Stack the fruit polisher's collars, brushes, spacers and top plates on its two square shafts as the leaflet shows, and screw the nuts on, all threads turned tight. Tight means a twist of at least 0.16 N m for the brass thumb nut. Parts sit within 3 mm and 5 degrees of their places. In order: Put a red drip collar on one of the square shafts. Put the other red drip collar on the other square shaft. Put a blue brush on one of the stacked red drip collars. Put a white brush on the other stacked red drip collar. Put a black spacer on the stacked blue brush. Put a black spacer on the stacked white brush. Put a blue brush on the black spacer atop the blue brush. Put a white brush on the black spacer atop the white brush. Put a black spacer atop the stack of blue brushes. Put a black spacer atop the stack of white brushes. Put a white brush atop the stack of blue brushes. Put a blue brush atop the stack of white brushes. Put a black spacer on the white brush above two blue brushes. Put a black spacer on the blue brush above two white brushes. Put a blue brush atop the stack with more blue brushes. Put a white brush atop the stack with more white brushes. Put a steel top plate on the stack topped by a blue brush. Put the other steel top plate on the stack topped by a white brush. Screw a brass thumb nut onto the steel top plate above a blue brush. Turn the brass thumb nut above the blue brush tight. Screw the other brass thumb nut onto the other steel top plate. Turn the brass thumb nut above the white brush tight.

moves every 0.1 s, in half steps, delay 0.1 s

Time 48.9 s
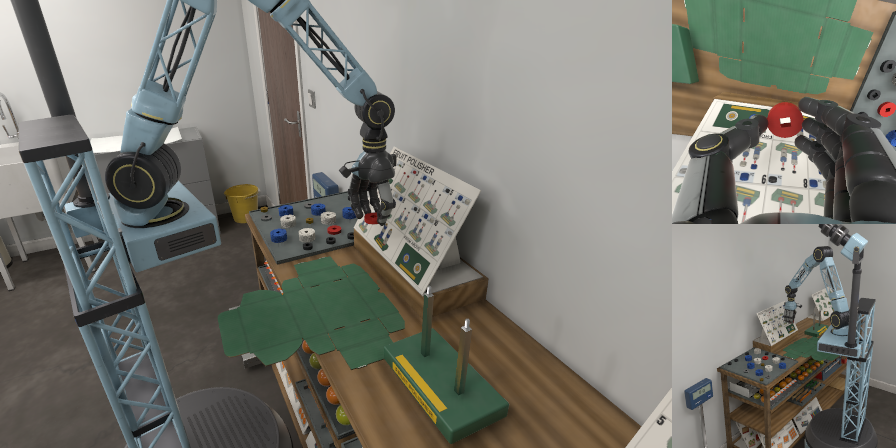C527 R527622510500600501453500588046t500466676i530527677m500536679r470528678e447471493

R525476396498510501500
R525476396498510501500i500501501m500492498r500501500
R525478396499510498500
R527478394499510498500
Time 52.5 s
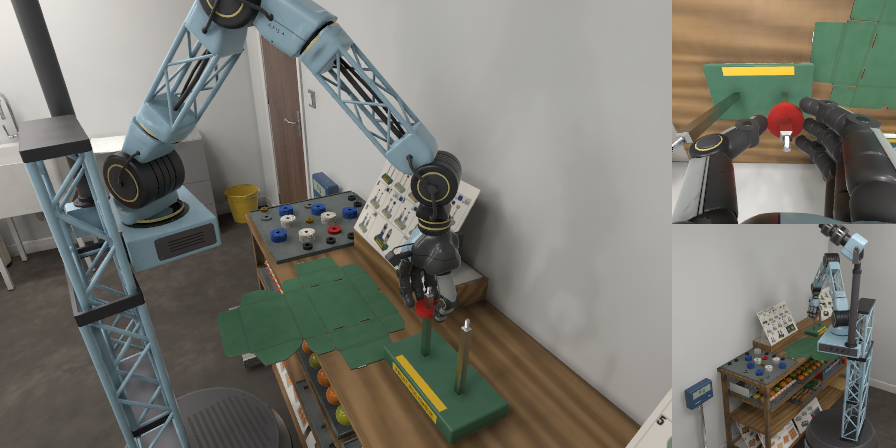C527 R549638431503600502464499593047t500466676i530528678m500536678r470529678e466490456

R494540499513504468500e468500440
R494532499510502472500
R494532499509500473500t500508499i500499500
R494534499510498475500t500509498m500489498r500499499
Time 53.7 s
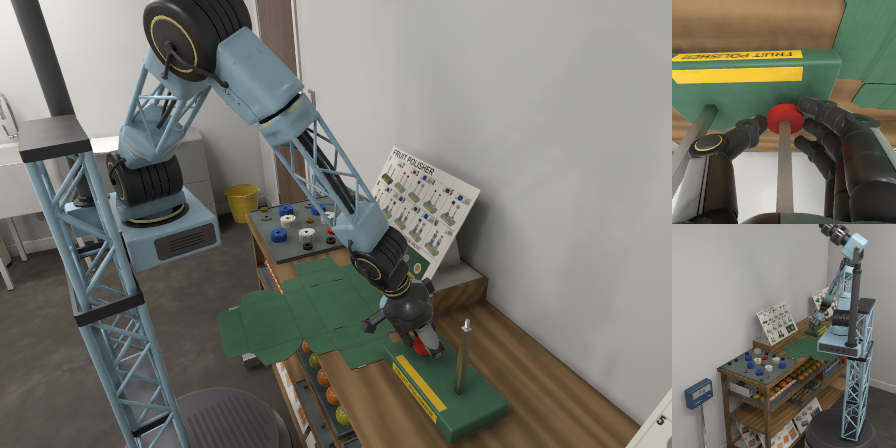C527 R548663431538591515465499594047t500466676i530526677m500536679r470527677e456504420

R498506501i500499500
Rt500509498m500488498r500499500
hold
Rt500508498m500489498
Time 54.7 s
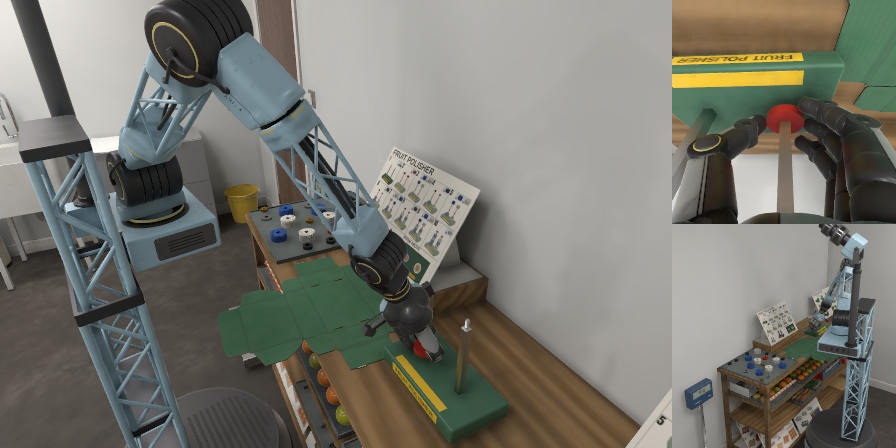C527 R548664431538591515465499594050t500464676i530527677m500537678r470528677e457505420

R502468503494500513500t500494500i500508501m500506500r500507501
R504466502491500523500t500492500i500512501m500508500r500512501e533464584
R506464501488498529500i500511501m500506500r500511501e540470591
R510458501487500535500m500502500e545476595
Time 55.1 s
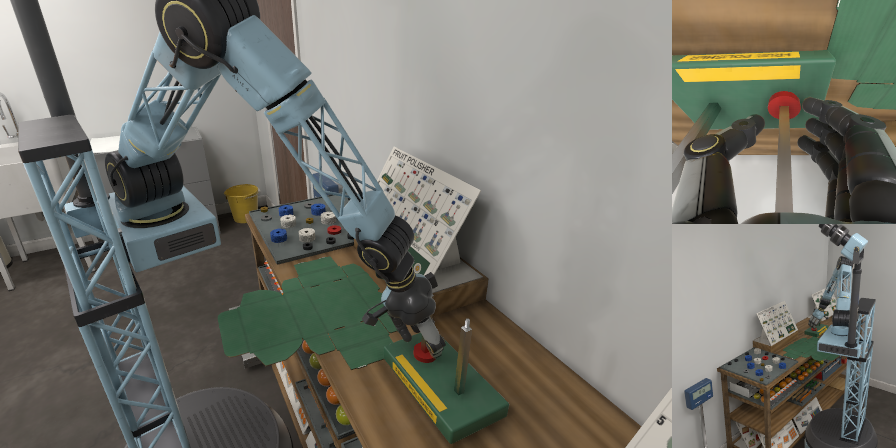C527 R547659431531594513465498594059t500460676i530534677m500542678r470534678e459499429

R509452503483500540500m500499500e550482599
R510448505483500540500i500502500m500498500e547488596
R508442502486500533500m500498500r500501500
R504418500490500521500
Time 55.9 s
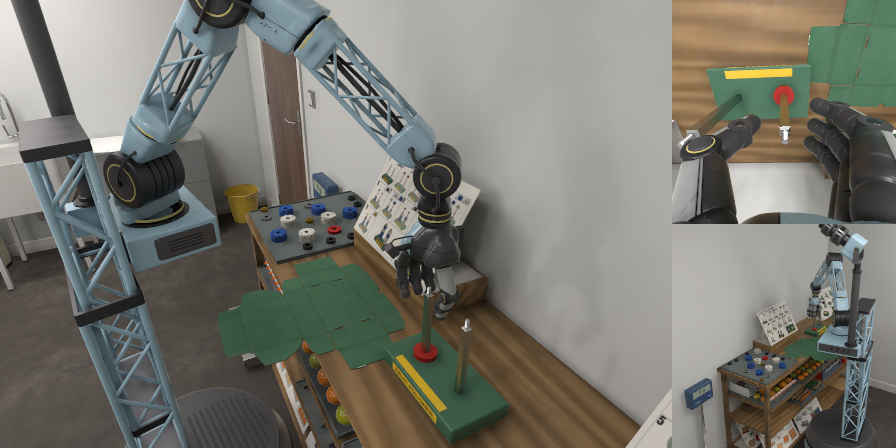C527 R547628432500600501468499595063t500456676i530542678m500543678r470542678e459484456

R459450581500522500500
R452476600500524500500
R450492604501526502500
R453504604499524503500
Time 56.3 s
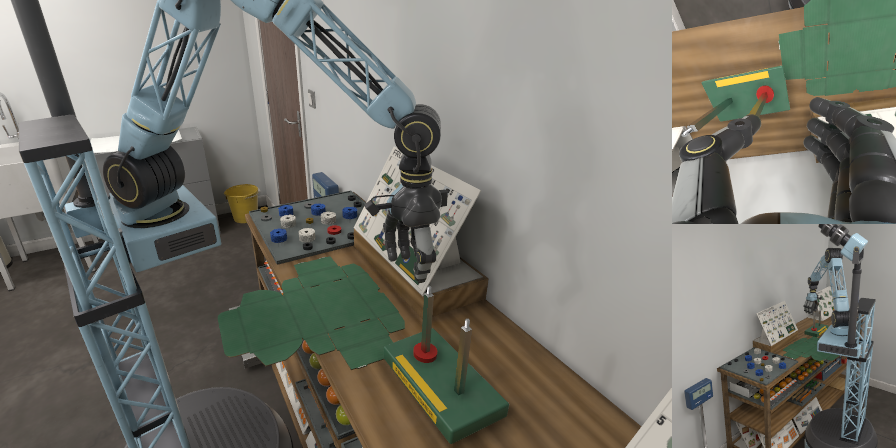C527 R538618450501600501485500599063t500456676i530542678m500543678r470542678e450475468

R455510603499524503500
R456514605501524502500
R457516604500524500500
R459520603500524500500
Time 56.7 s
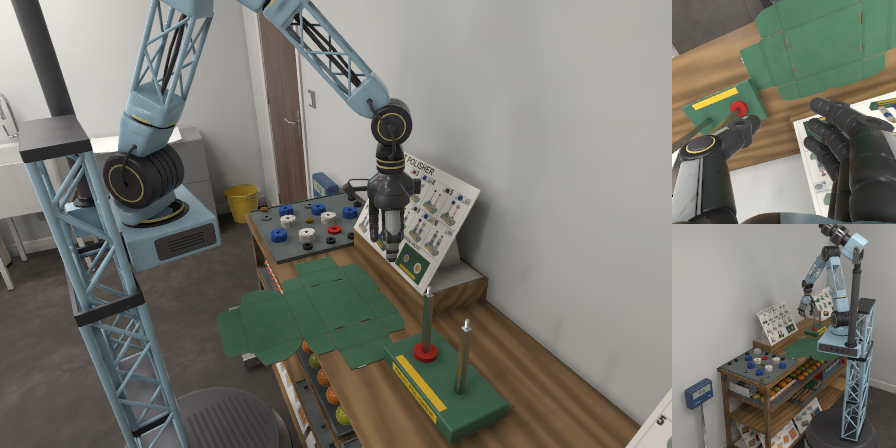C527 R530620469500600500501500600063t500456676i530542678m500543678r470542678e446472477

R460520604501524502500
R460522604501524502500
R463524605500524500500
R463526605500524500500
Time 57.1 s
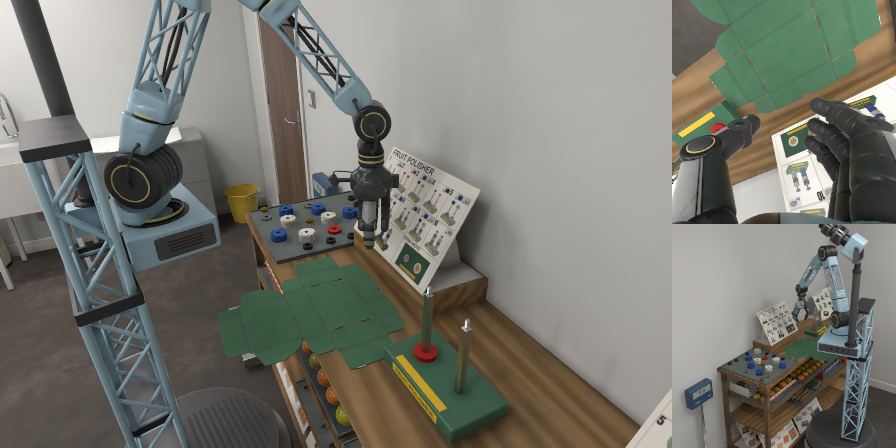C527 R520626494500600500521500598063t500456676i530542678m500543678r470542678e444469490

R465528604503524501500
R467528604502524499500
R467528604500524500500
R468530606500524500500
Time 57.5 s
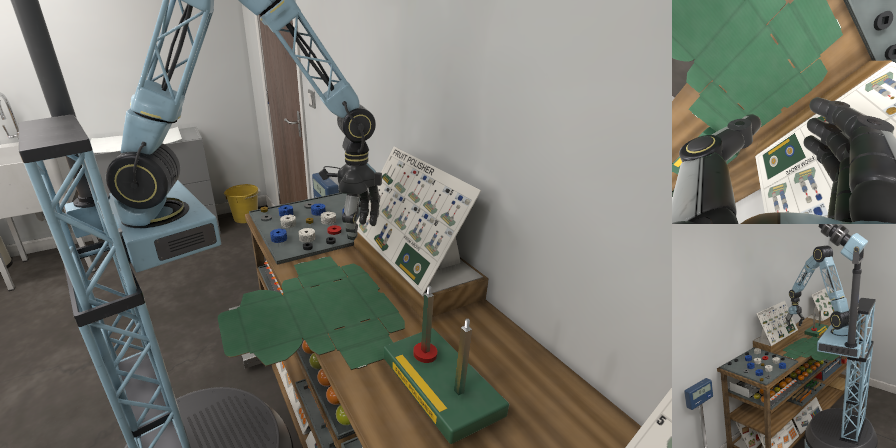C527 R513632516500600500539500592063t500456676i530542678m500543678r470542678e445470501

R468532606501524502500
R470532605502524499500
R471532607502524499500
R473532606500524500500
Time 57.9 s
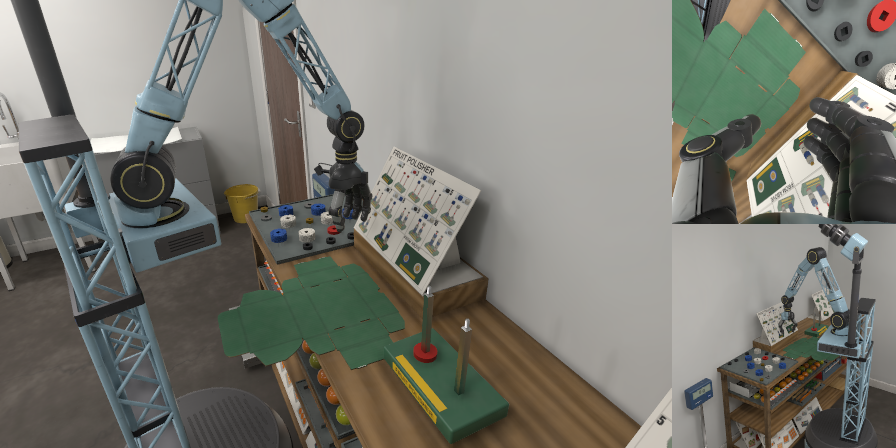C527 R507638536500600500553500585063t500456676i530542678m500543678r470542678e447473512

R475534604500524500500
R477534605502524499500
R476536603502524499500
R477538605502524499500
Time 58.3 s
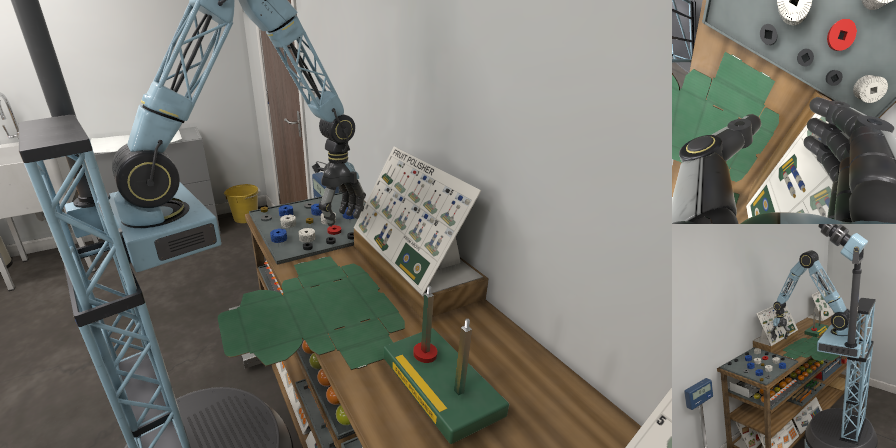C527 R501645559500600500568500574063t500456676i530542678m500543678r470542678e448478528

R479540604500524500500
R482542605500524500500
R482544602502524499500
R486548590502522499500
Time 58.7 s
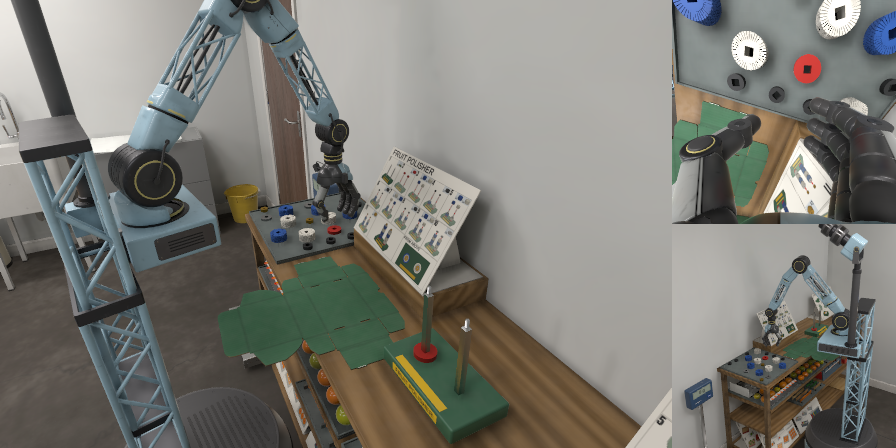C527 R496655584499600499581501558063t500456676i530542678m500543678r470542678e448488549

R490548573502518499500
R494540547502510499500
R496528524502504499500
R500514507
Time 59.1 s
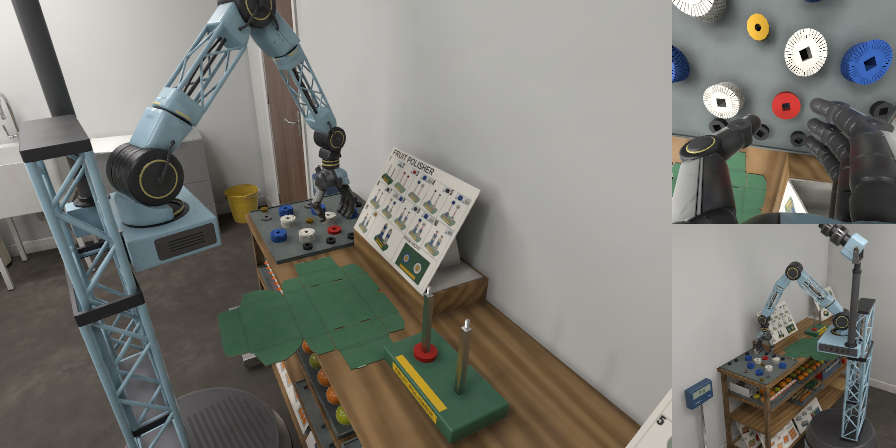C527 R494663597499600499587501549063t500456676i530542678m500543678r470542678e448495559

hold
hold
hold
hold
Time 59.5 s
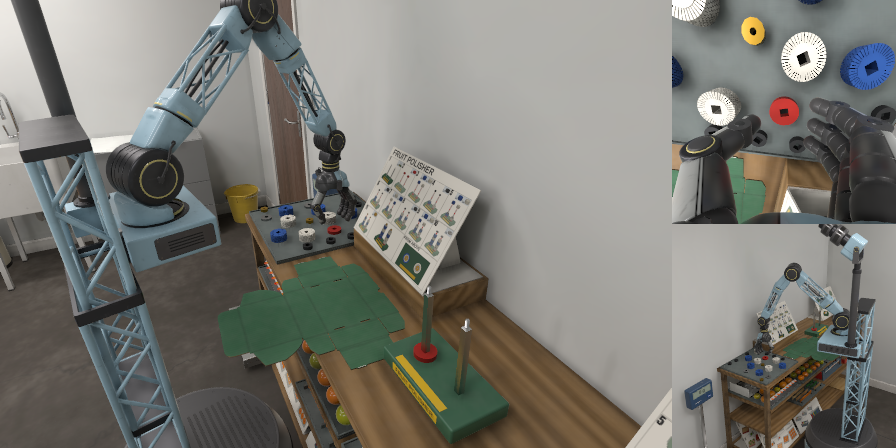C527 R494665598500600500587500549063t500456676i530542678m500543678r470542678e449497560

R501514497
R500528496
R500542496
R501546497
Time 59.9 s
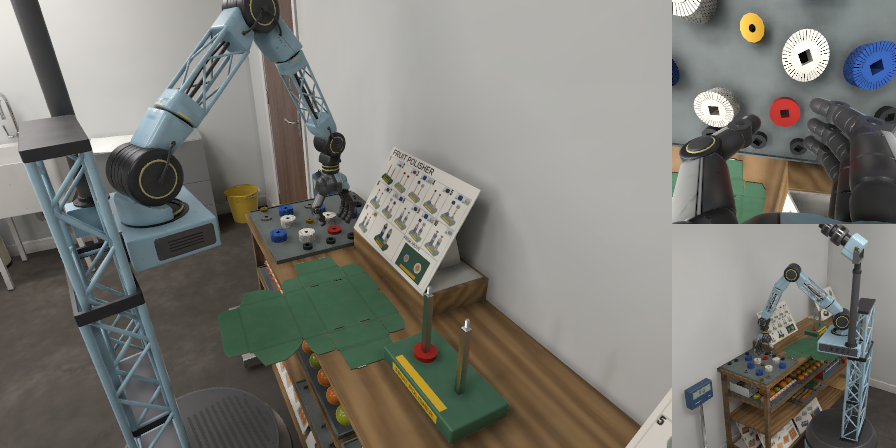C527 R494668597500600500587500549063t500456676i530542678m500543678r470542678e450498561

R502538499
R500522500
R499508498
hold
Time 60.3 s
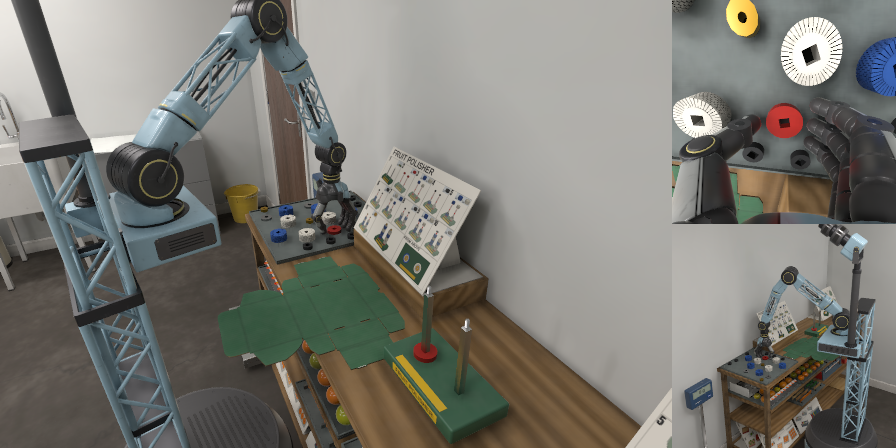C527 R494676597500600500587500549063t500456676i530542678m500542678r470542678e454503563

Rm500499500
hold
Rt500502500i500499500m500498500r500498500
Rt500505500i500495500m500495500r500495500
Rt500509500i500492500m500491500r500492500
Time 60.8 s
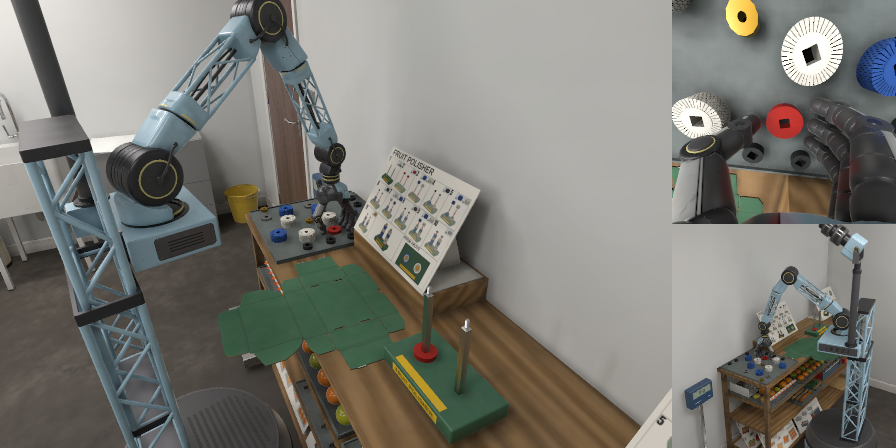C527 R494676597500600500587499549063t500457676i530542678m500543678r470541678e454503563

R499502498t500510500i500489500m500488500r500490500
Rt500505500i500495500m500495500r500495500
Rt500505500i500495500m500495500r500495500
Rt500503499i500501500m500499500r500501500
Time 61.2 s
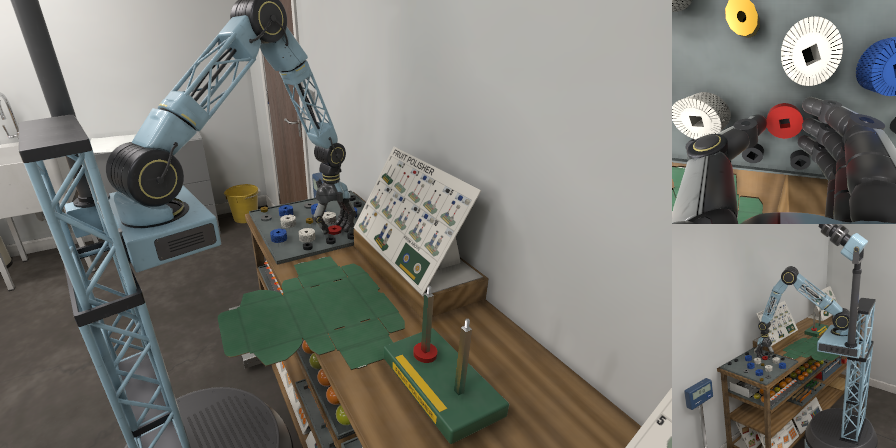C527 R494676597500600501587499549049t500464676i530532678m500536678r470532678e454503563

Rt500506498i500499499m500496499r500499499
Rt500509497i500498499m500494499r500497499
Rt500509498
Ri500497500m500492499r500497500
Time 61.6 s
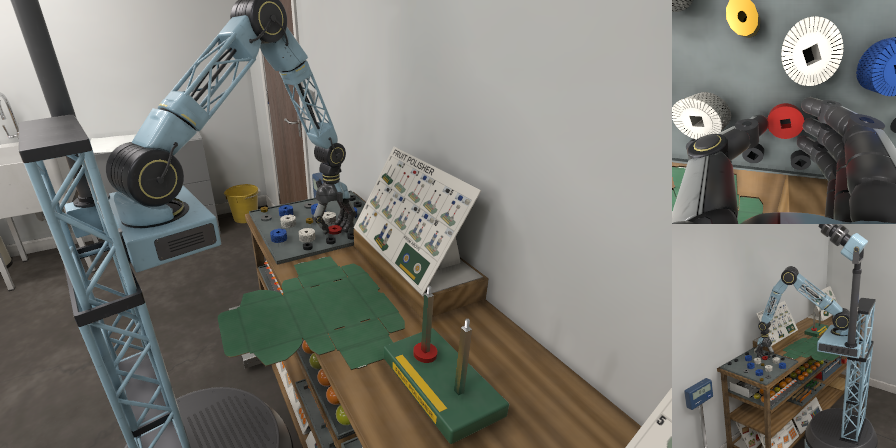C527 R494676597500600500587500549047t500467675i530530677m500536678r470530677e454503563

R500500500
R500494500t500508498i500498500m500492499r500498500
R500480500i500498500m500490499
R502464496500498500500
R504440488500492500500
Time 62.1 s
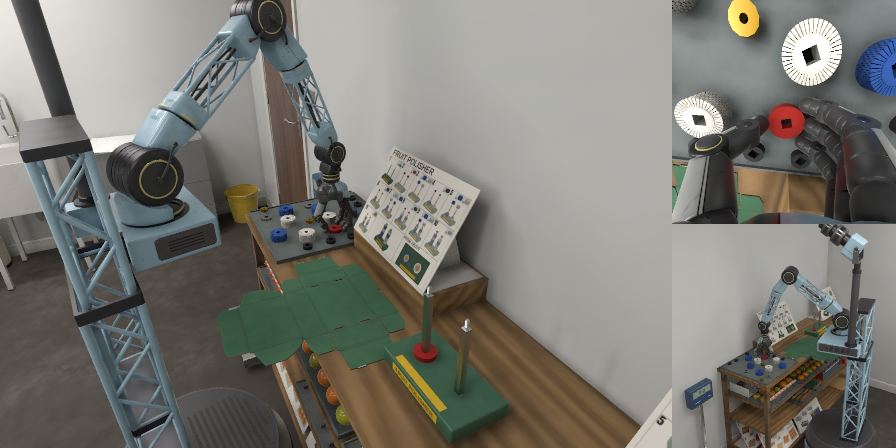C527 R494673597500600500587500549046t500468675i530528677m500537679r470527677e452501562

R508420476498486501500
R514412455500482500500i500499500m500488498r500499500
R521416437500482500500e482440431
R527426423498482501500e488448429
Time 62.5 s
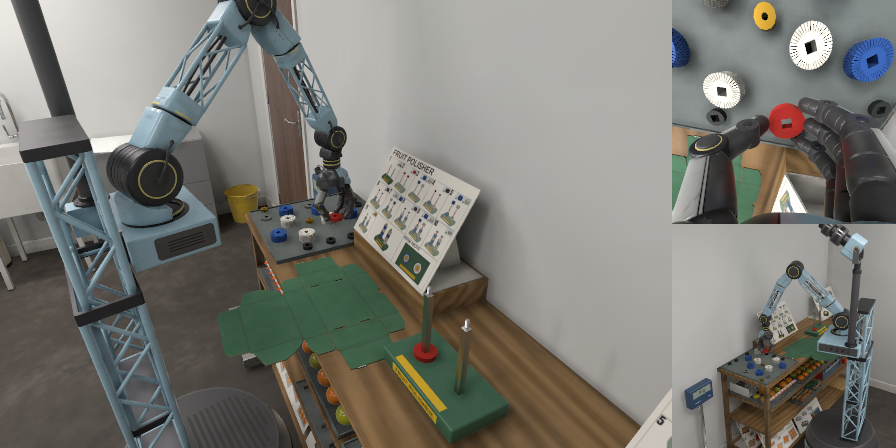C527 R496659592501600500583499556046t500468675i530527677m500537679r470527677e449491553

R528436418499482503500e494454428
R531446411499482503500e497462426
R532450406498482501500e498466427
R534456405498482501500e499470429
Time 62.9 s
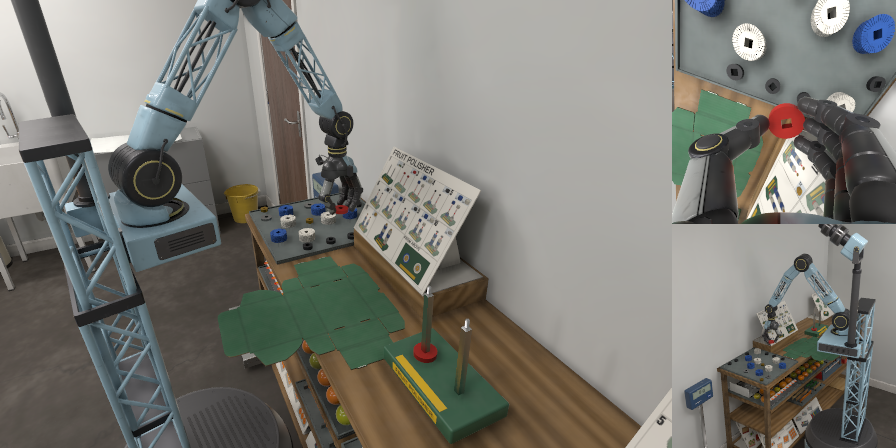C527 R503643572500600500573500568046t500468675i530526677m500537679r470526677e446479533

R532460406498480501500t500507499
R534466402500480500500
R534466402500482500500i500501500
R533470400498482501500t500506499m500490498
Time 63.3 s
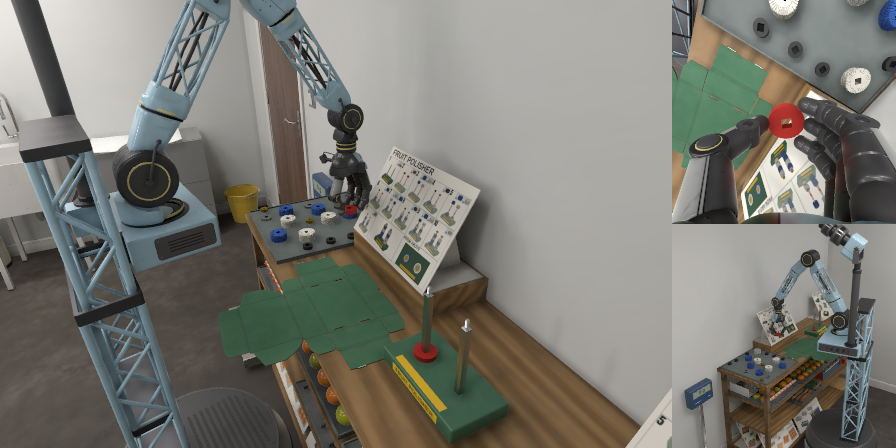C527 R509636554500600500564499577046t500468675i530526677m500537679r470526677e446475522

R533472400498482501500m500491498r500501500
R535474399500482500500t500505499
R535476399500482500500i500501500
R535478399498482501500
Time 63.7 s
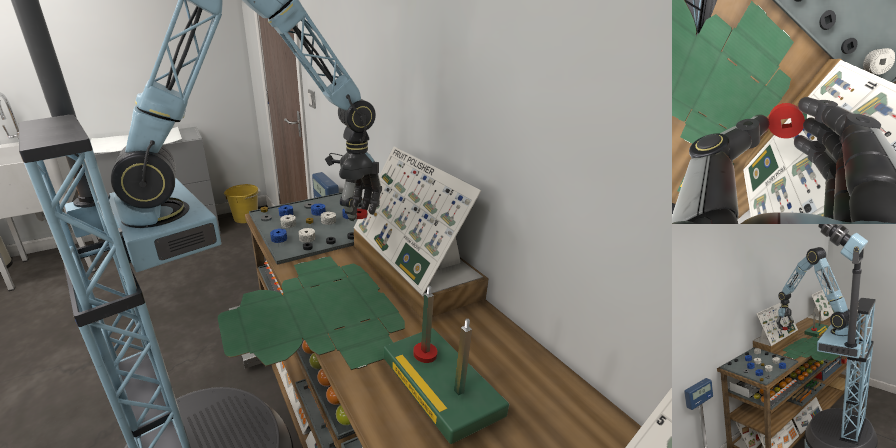C527 R517629530500600501551499586047t500467676i530527677m500537679r470527677e446471506

R535480399498482501500t500505499m500490498
R534480397500482500500
R535480396500482500500
R534482397500482500500
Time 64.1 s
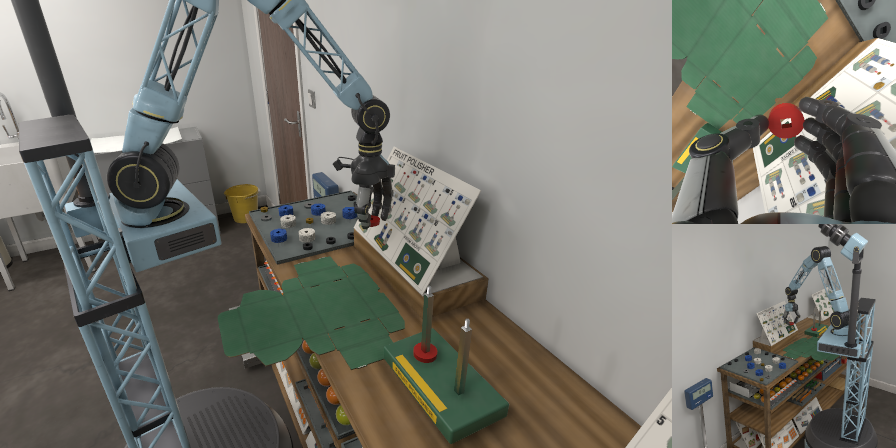C527 R525625508500600501539499592047t500467676i530528677m500537679r470527677e447471495

R535484399499482498500
R535484399497482499500
R534484397498482501500
R537486398500482500500
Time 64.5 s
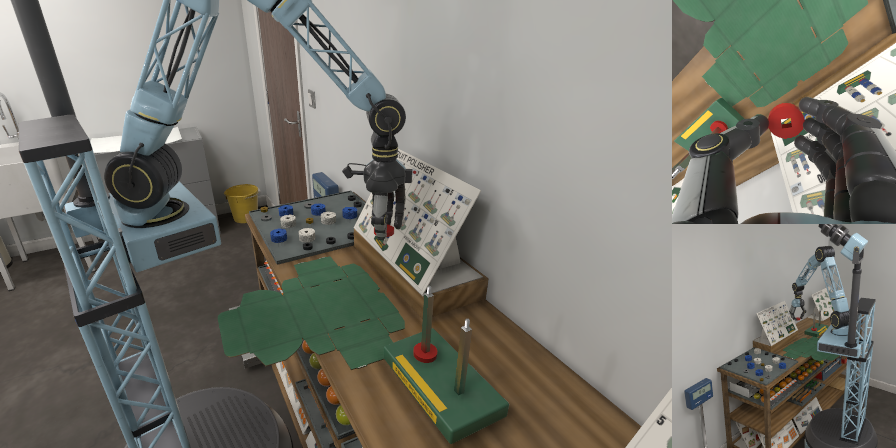C527 R531621489500600500527500596047t500467676i530528677m500537679r470527677e449472488

R535488396499482498500
R535488396499482498500
R534488397500482500500
R535490396500482500500
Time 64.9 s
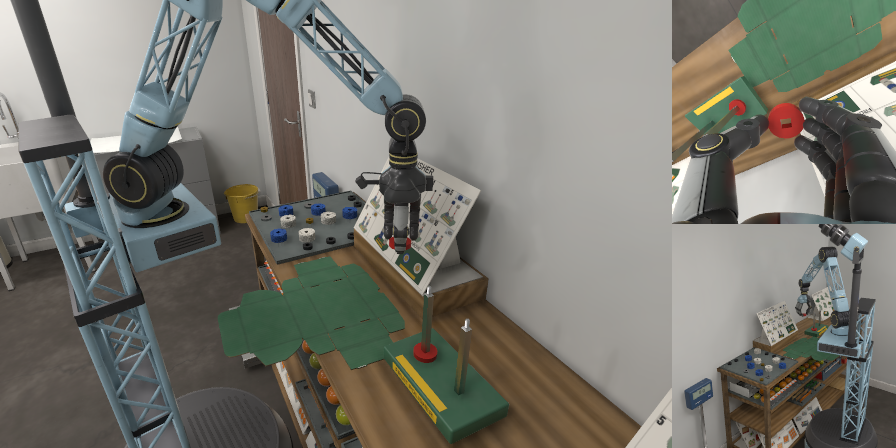C527 R540618465500600500512500599047t500467676i530528677m500537679r470527677e453475475

R535490396499482498500
R534492397499482498500
R534492397500480500500
R535494396498480501500
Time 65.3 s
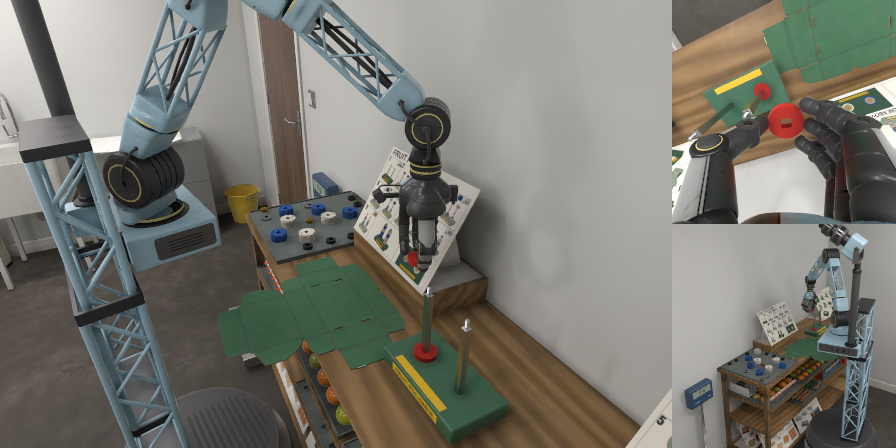C527 R547616443500600501498499600047t500467676i530528677m500537679r470527677e457481464

R537496398497482499500
R535496399499482498500
R532498398499482498500
R530504407500484500500
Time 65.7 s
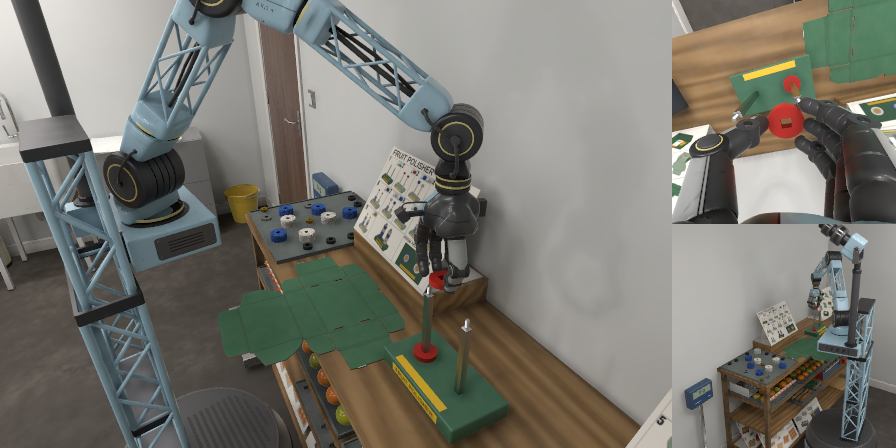C527 R554615424499600500486500599047t500467676i530528677m500537679r470527677e461486455

R528508422499488498500
R520510446499492498500
R508510469
R504508488
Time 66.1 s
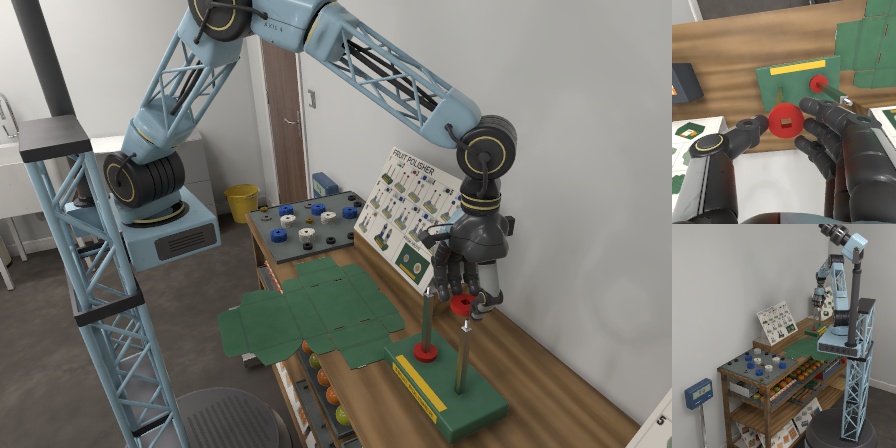C527 R560617407499600500476499597047t500467676i530528677m500537679r470527677e465494446

hold
hold
hold
R497508499
